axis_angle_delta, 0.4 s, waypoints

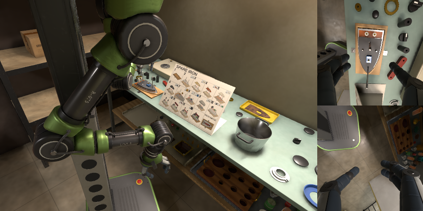R 161 -217 41, 31 1 -95, 95 4 31, 49, tips 0 -34 146, 12 32 147, -12 32 147. L 314 561 147, 0 -1 -100, 91 41 0, 91, tips 0 54 146, 12 -55 147, -12 -53 147. Base. Camera -28 -694 775, 28 76 -59, 95 -31 4

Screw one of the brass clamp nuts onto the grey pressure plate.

right position: 0.0 0.0 0.0; rotation: 0.79 0.62 -0.03 0.1; gripper: 5.0; thumb: 0.0 0.0 0.0; index: 0.0 0.0 0.0; middle: 0.0 0.0 0.0
left position: -2.1 9.0 1.7; rotation: 0.00 -0.01 -1.00 5.8; gripper: 5.4; thumb: 0.0 -1.9 0.0; index: 0.0 2.1 0.0; middle: 0.0 1.9 0.0
base: 0.1 0.0 0.0
